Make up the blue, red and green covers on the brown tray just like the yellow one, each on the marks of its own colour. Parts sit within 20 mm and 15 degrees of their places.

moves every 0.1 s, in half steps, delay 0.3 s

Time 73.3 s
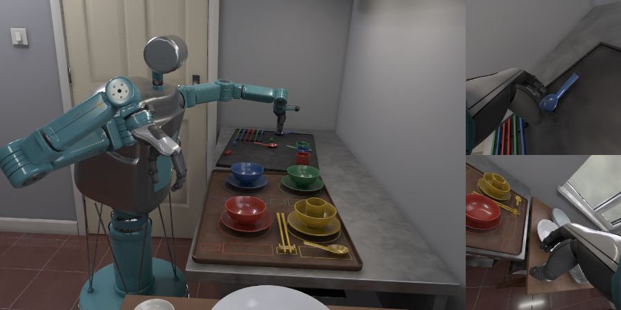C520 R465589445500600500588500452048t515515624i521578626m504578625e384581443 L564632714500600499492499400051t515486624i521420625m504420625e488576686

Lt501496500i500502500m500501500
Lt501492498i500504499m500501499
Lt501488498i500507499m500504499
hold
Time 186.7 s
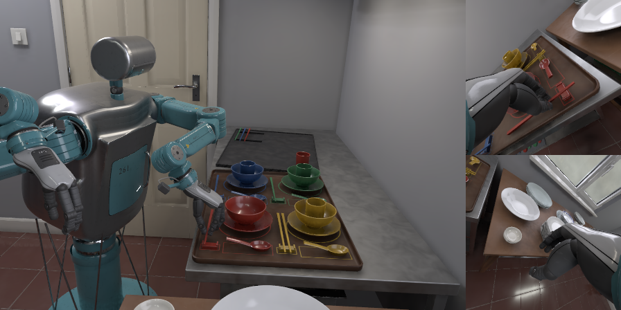C520 R426589397500600500580500440048t515515624i521578626m504578625e345581407 L489633462500600494400499496001t515462625i521447626m505445625e485577534

hold
Lt502492497i499507497m500502499
Lt501497499i500502499m500501500
Lt500501500i500499500m500499500
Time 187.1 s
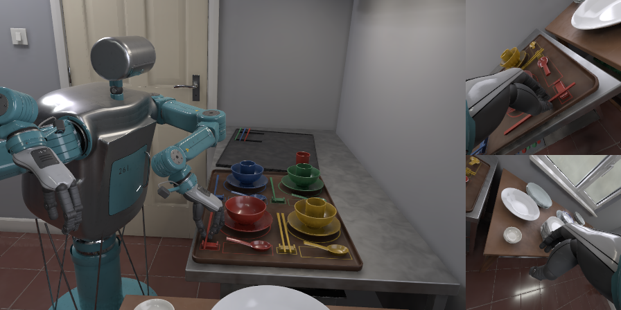C520 R426589397500600500580500440048t515515624i521578626m504578625e345581407 L489634462500600494400500496001t515462625i521447626m505445625e485579534

Lt500501500i500498500m500498500
Lt500502500i500498500m500498500
Lt500502500i500498500m500497500
Lt500502500i500497500
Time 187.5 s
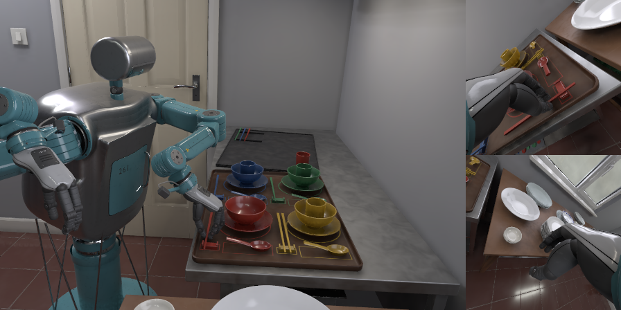C520 R426589397500600500580500440048t515515624i521578626m504578625e345581407 L489635462500600494400500496003t515464625i521446626m505445625e485579534

L500500500i500496500m500499500
Lt500500499i500497500
hold
L500494500t500499500
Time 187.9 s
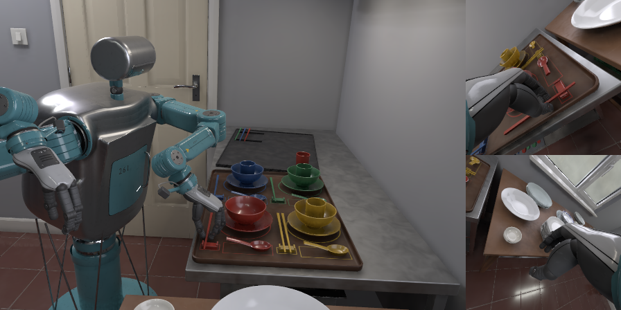C520 R426589397500600500580500440048t515515624i521578626m504578625e345581407 L489635463500600494400500496008t515466625i521444626m505442625e485579534

L500470500
L503440504t500502500i500498500m499497500
L507416519e513450518
L514408536502502500500e520428535
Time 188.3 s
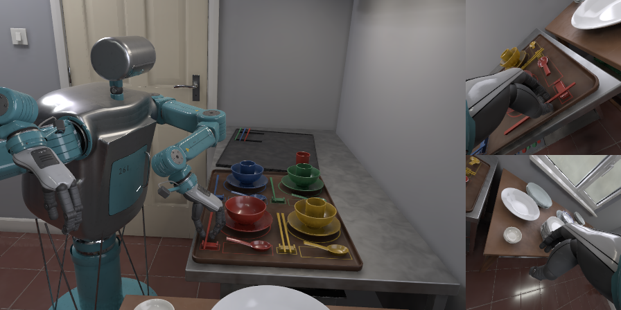C520 R426589397500600500580500440048t515515624i521578626m504578625e345581407 L489634463500600494400500496009t515465624i521441626m505442625e485579534

L521416558e527416559
L526430577500502502500e532424574
L530450591502502502500e532434590
L533466598e530446601
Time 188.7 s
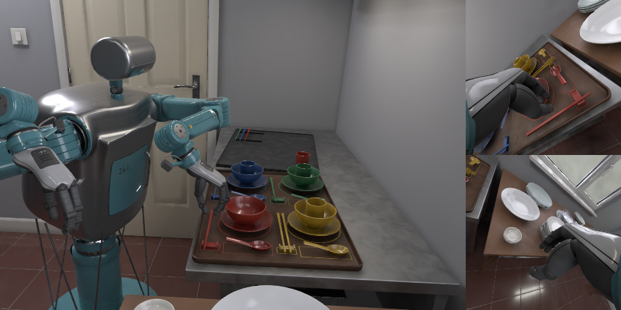C520 R426589397500600500580500440048t515515624i521578626m504578625e345581407 L491616468500600495400500497013t515467624i521439626m504439625e488569538

L532478602502502502500e528468605
L532488606502502502500e527488611
L530494607502502500500e521500608
L530498607502502500500e513506609
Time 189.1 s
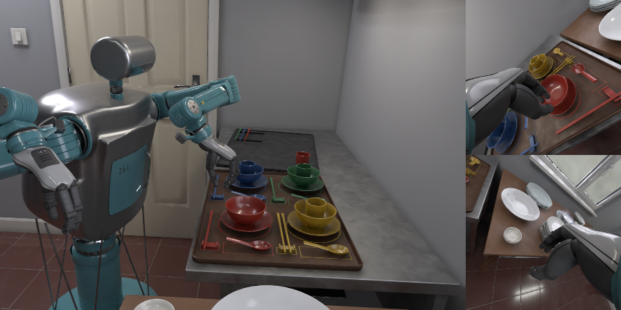C520 R426589397500600500580500440048t515515624i521578626m504578625e345581407 L497606487500600495400500498013t515467624i521439626m504439625e494554556

L528498605502502500500e503504613
L526500607502502502500e493506614
L526500607502502502500
L526500607502502500500
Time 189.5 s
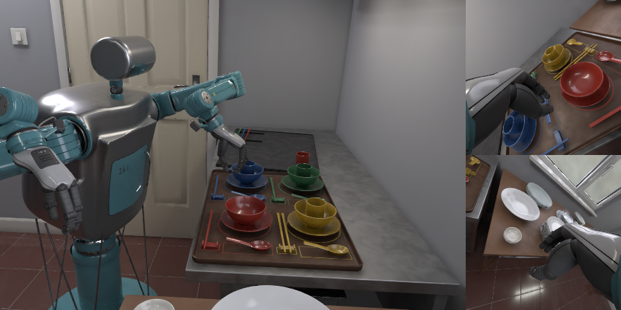C520 R426589397500600500580500440048t515515624i521578626m504578625e345581407 L504605510500600495400500500013t515467624i521439626m504439625e499553580

L524500608502502500500
L523500608502502500500
L521500608
L521500608502502500500
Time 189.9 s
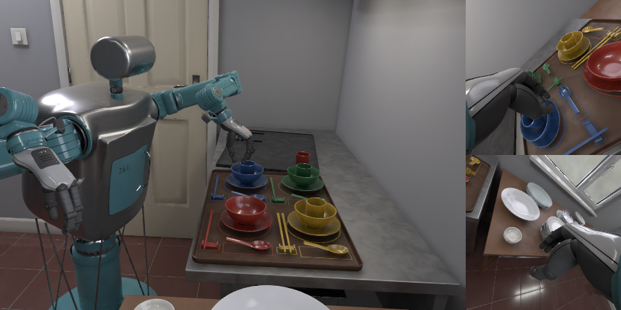C520 R426589397500600500580500440048t515515624i521578626m504578625e345581407 L509605533500600496400500502013t515467624i521439626m504439625e496556605

L519500608
L518500603502502502500
L510500565
hold
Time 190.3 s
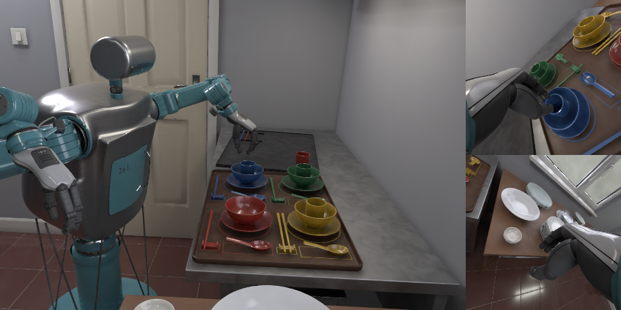C520 R426589397500600500580500440048t515515624i521578626m504578625e345581407 L513605556500600497400500504013t515467624i521439626m504439625e484563629

hold
hold
L500500502
L504500526
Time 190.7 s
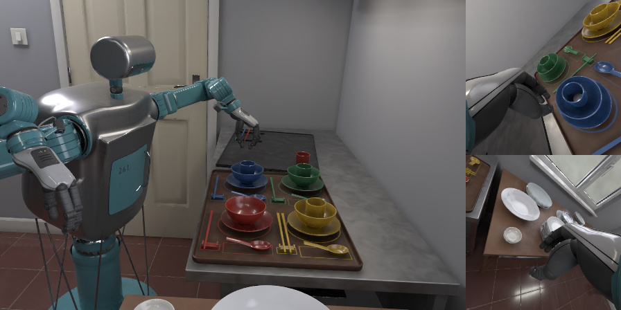C520 R426589397500600500580500440048t515515624i521578626m504578625e345580407 L515605567499600497400499504013t515467624i521439626m504439625e473568641

L510500567500502500500
L513500599
L515500611500502500500
L513500611
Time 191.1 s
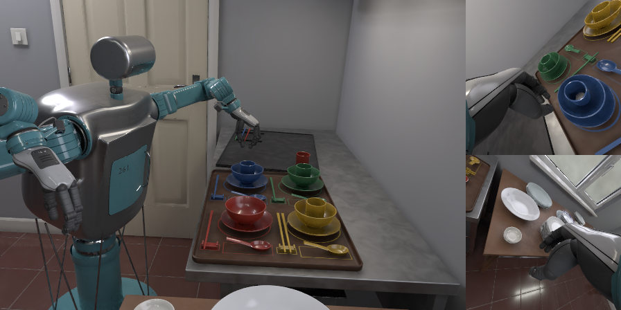C520 R426589397500600500580500440048t515515624i521578626m504578625e345580407 L516605571499600498400499505013t515467624i521439626m504439625e472568642

L511500610502502500500
L509500610e427530525
L509500610502502500500e436528518
L509500610502504500500e443526513
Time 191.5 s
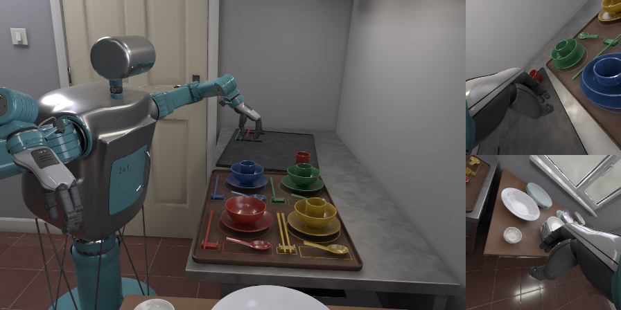C520 R426589397500600500580500440048t515515624i521578626m504578625e345580407 L519605594499600498400499506013t515467624i521439626m504439625e454575653

L507498610e453520507
L505500611502502500500e460518504
L504502609502502500500e470512503
L502500609502502500500e478510501
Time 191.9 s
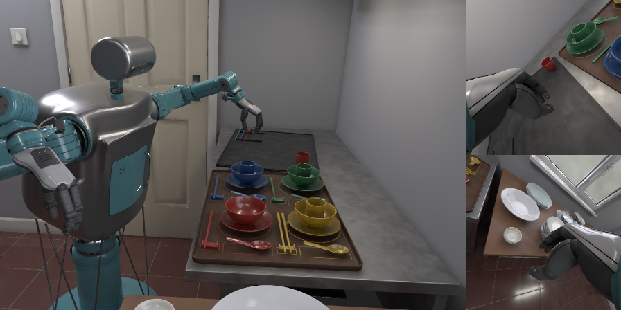C520 R426589397500600500580500440048t515515624i521578626m504578625e345581407 L520605618499600498400499508013t515467624i521439626m504439625e439580656

L501500611502502500500
L501502611502502500500
L500504609502502500500
L498508609502502500500
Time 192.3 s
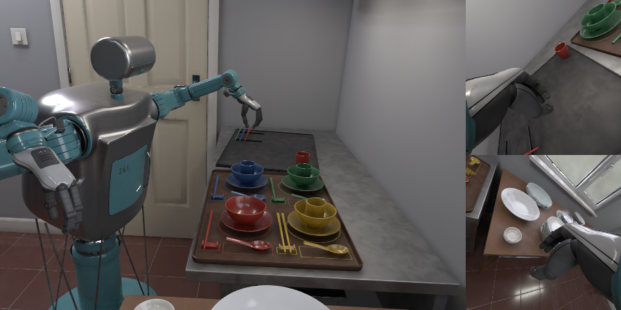C520 R426589397500600500580500440048t515515624i521578626m504578625e345581407 L521605641499600499400499510013t515467624i521439626m504439625e432583657

L497512610502502500500e512500502
L496522608502502500500e520500499
L496534604502502500500e522496499
L496550592504502499500e524494496
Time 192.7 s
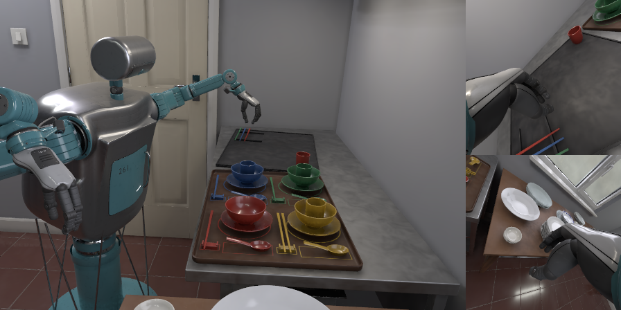C520 R426589397500600500580500440048t515515624i521578626m504578625e345581407 L521606665499600499401499511013t515467624i521439626m504439625e432583657

L494566578504502499500e521500495
L497574557502502500500
L497570533502502500500
L498550514
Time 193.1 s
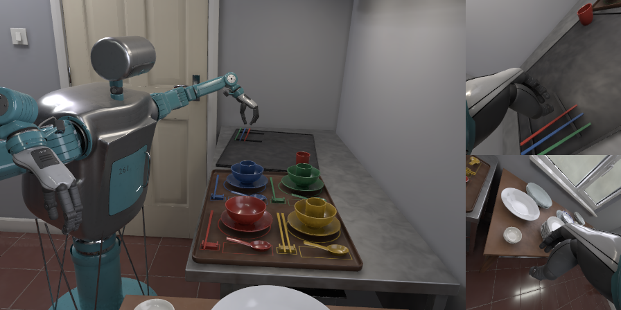C520 R426589397500600500580500440048t515515624i521578626m504578625e345581407 L520615686499600500401499513013t515467624i521439626m504439625e437582657

L499524504
hold
hold
hold
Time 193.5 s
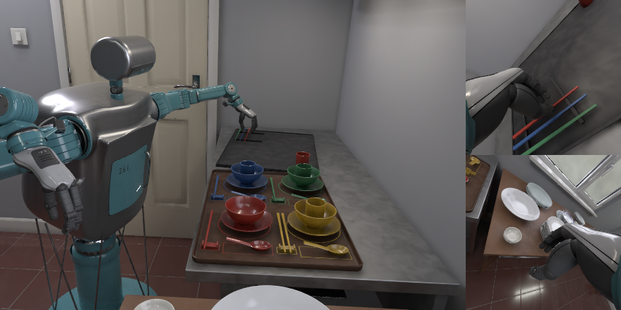C520 R426589397500600500580500440048t515515624i521578626m504578625e345581407 L519627692499600501401499514013t515467624i521439626m504439625e439583656

L500512500
L500524498500500498500
L500526498
L500520500t500497500i500504500m500502500
L500512500t500495500i500506500m500504500
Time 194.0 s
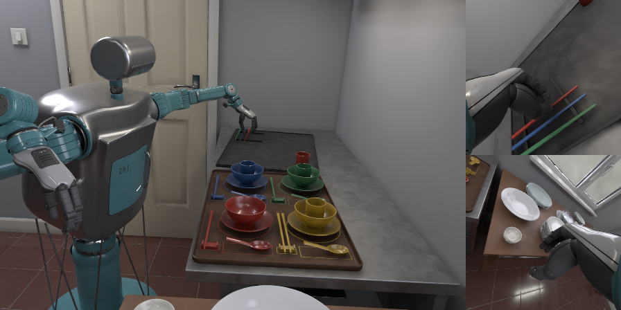C520 R426589397500600500580500440048t515515624i521578626m504578625e345581407 L519629692499600501401499514013t515467624i521439626m504439625e439583656

L500506500m500504500
L500502500t500496500i500507499m500505500
Lt500496500m500505500
Lt500501500i500501500m500505500
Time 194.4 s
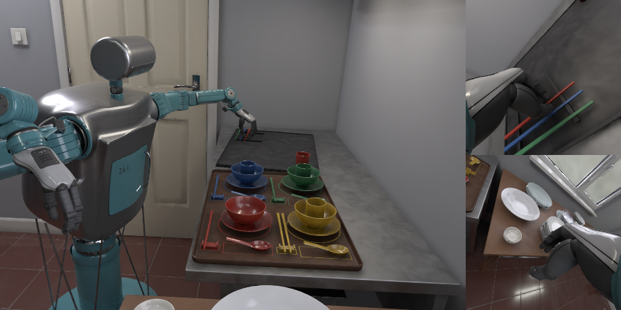C520 R426589397500600500580500440048t515515624i521578626m504578625e345581407 L519633692500600501401500514009t515465624i521442626m504441625e438584656

Lt500499500i500501500m500502500
L500496500t500494498i499504498m501500499
L500486500t501489497i499507498m501501499
L500464500t501487496i499508497m500502498
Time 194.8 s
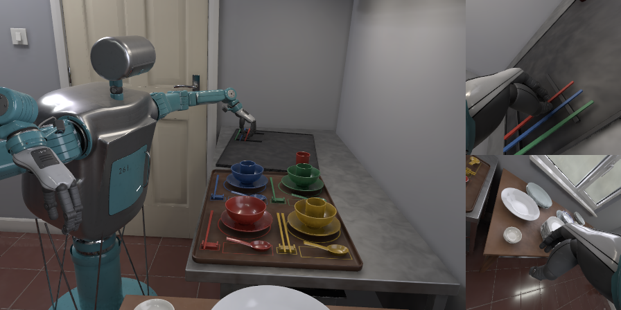C520 R426589397500600500580500440048t515515624i521578626m504578625e345581407 L519633692500600501401500514003t515463625i522446626m504446626e438584656

L500450500t501489496m500504498
L500462500
hold
hold
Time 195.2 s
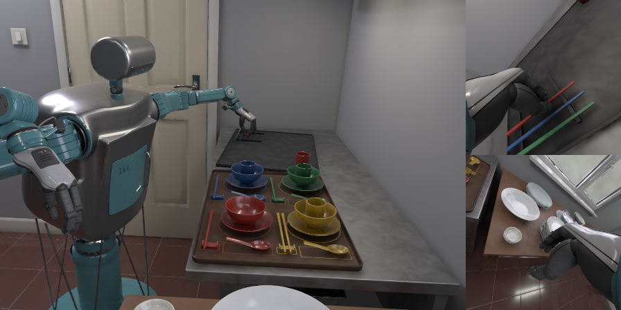C520 R426589397500600500580500440048t515515624i521578626m504578625e345581407 L519630692500600501401500514001t515462624i521447626m504445625e438584656

hold
L502470488
L502440471500498500500
L499432441
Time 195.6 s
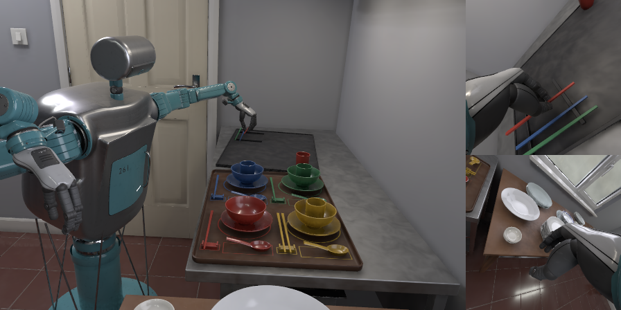C520 R426589397500600500580500440048t515515624i521578626m504578625e345581407 L519625692500600501401500514001t515462624i521447625m504445625e439583656

L497440415498498502500e468508505
L499456399498496500500e466514503
L500470391e470512501
L497482387498498500500e478508501
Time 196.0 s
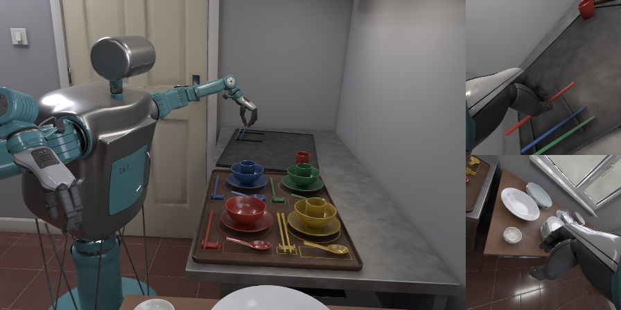C520 R426589397500600500580500440048t515515624i521578626m504578625e345581407 L519615685500600501401500513001t515462624i521447625m504445625e436582657

L497490385498498500500e484506500
L497496385498498500500e490502500
L494498384498498500500e498498500
L494500384498498500500e506496501
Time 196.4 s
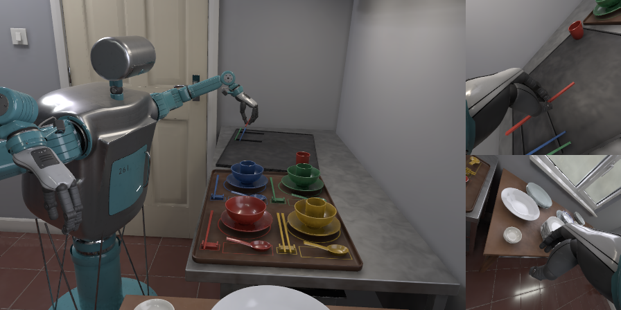C520 R426589397500600500580500440048t515515624i521578626m504578625e345581407 L519608663500600500401500511001t515462624i521447625m504445625e429584657

L495500385498498500500e518490499
L495500385498498500500e528488500
L493500386498498500500e538488498
L493500386498496500500
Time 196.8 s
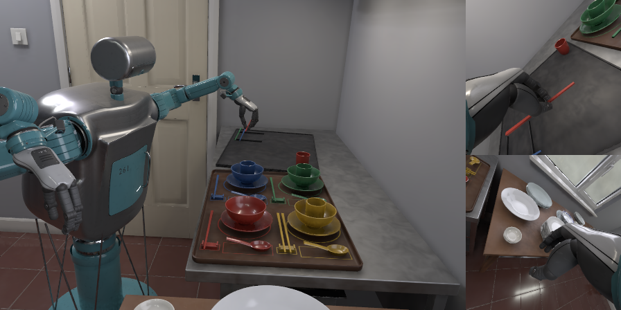C520 R426589397500600500580500440048t515515624i521578626m504578625e345581407 L518607638500600500400500509001t515462624i521447625m504445625e428584657

L491500386
L491500386498498500500t502489497
L491500386498498500500
L491500386498496500500
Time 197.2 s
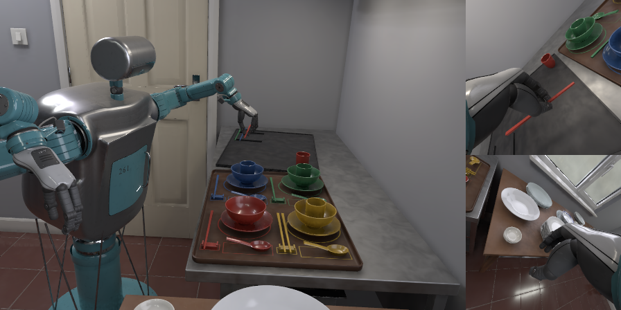C520 R426589397500600500580500440048t515515624i521578626m504578625e345581407 L516607614500600500400500507001t515462624i521447625m504445625e436581657

L489500386
L489500386498498500500
L486500385498498500500e607458433
L487500387498496500500
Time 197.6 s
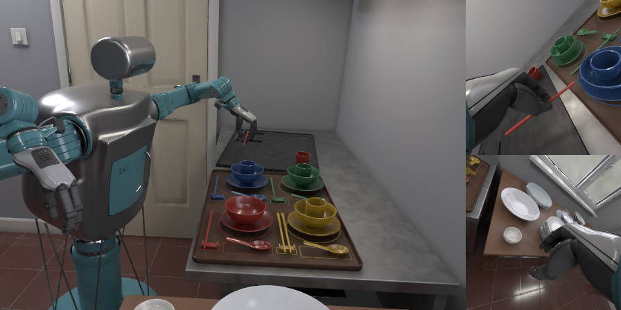C520 R426589397500600500580500440048t515515624i521578626m504578625e345581407 L514607590500600499400500505001t515462624i521447626m504445625e453575653

L487498387
L485500387
L485500387500498500500
L484500385500496500500e568466378
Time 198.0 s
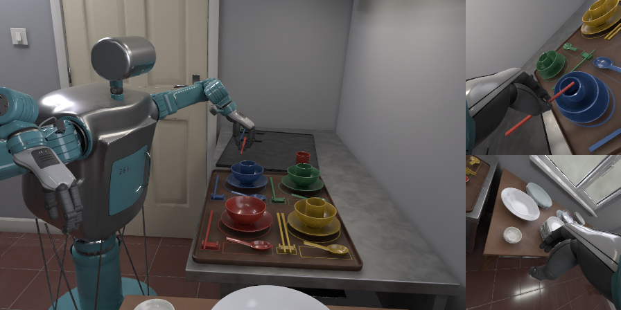C520 R426589397500600500580500440048t515515624i521578626m504578625e345581407 L512607565500600499400500503001t515462624i521447626m504445625e475567639

L484500385
L483500385498498500500
L481500388498498500500
L481500388498498500500
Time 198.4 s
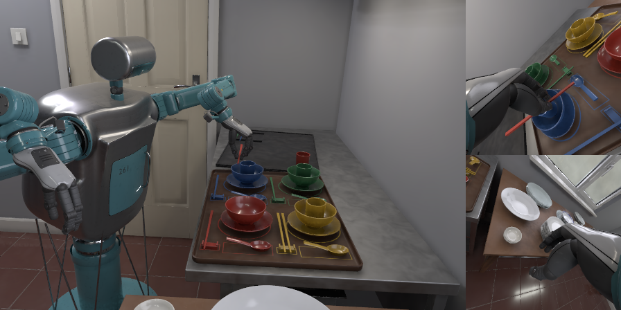C520 R426589397500600500580500440048t515515624i521578626m504578625e345581407 L509607541500600499400500501001t515462624i521447626m504445625e493561615

L481500386498498500500e502476378
L479502386500498500500e488464382
L479500388500498498500e480476384
L479506388498498498500e476498384
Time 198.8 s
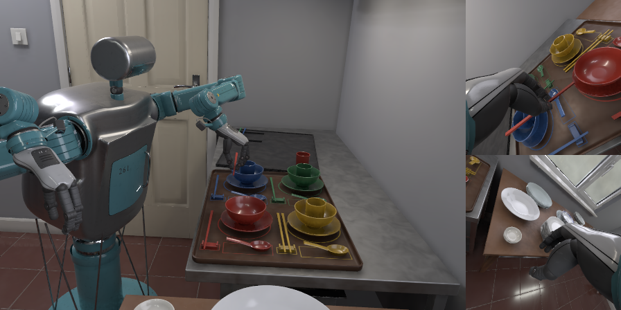C520 R426589397500600500580500440048t515515624i521578626m504578625e345581407 L505607517500600498400500499001t515462624i521447626m504445625e500558588

L479514390498498500500e474512393
L479524392498498500500e470530393
L478534394498498500500
L479552404498498498500
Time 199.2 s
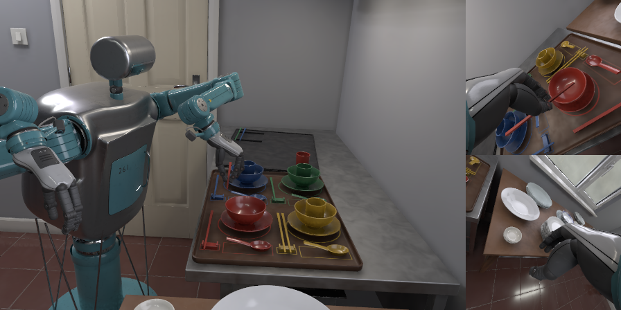C520 R426589397500600500580500440048t515515624i521578626m504578625e345581407 L500608493500600498400500497001t515462624i521447626m504445625e496553563

L484570420498498498500e464562423
L490580445e478580449
L495584468498498500500e487584470
L498572488e497570490
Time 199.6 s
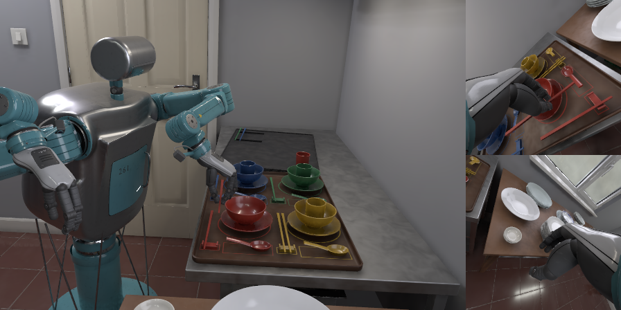C520 R426589397500600500580500440048t515515624i521578626m504578625e345581407 L496615471499600498400499495001t515462624i521447626m504445625e489561541

L500550498e500546500
L500526502
hold
hold
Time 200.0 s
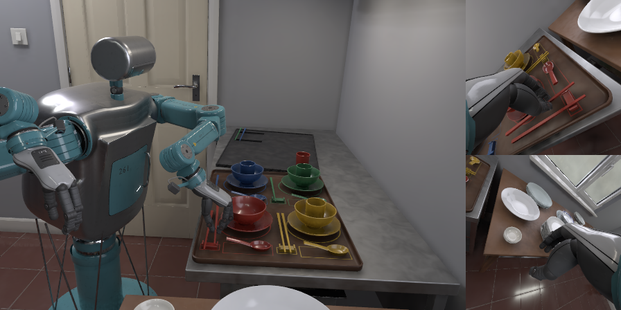C520 R426589397500600500580500440048t515515624i521578626m504578625e345581407 L494632462499600498400499493001t515462624i521447626m504445625e485576533

L502504500t502492498i500505498m500503499
L504504501t501497499i500502499m500501499
Lt500501500i500499500m500499500
L502498502i500498500m500498500
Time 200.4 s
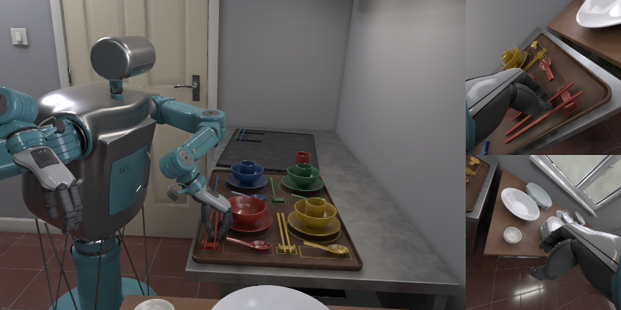C520 R426589397500600500580500440048t515515624i521578626m504578625e345581407 L494635462500600497400500493001t515462624i521447625m504446625e485579533

L502472502502500500500t500501499i500497500m500497500
L501440504502502500500t500499500i499500500m500499500
L504414512500504500500t500503500i500497500m500497500
L508404525500506500500t500504500i500494500m500496500e516438526
